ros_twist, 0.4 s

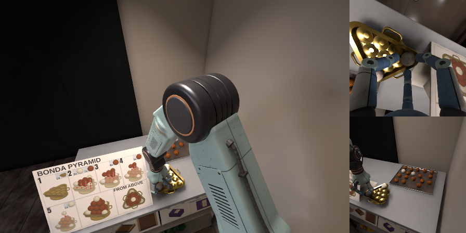R 386 85 70, 0 0 -100, 28 96 0, 39, tips 0 -28 146, 23 13 146, -24 13 147. Base. Camera 50 170 739, 72 -37 -59, -46 -89 0

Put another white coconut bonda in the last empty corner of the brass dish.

twist: {linear: {x: 0.089, y: -0.074, z: 0.065}, angular: {x: 0.00, y: -0.01, z: 0.02}}
gripper: {position: 0.047}
thumb: {thumb_x: 0.000, thumb_y: 0.004, thumb_z: 0.000}
index: {index_x: 0.000, index_y: 0.000, index_z: 0.000}
middle: {middle_x: 0.001, middle_y: -0.003, middle_z: 0.000}
cmd_vel: {linear: {x: 0.000, y: 0.000}, angular: {z: 0.000}}
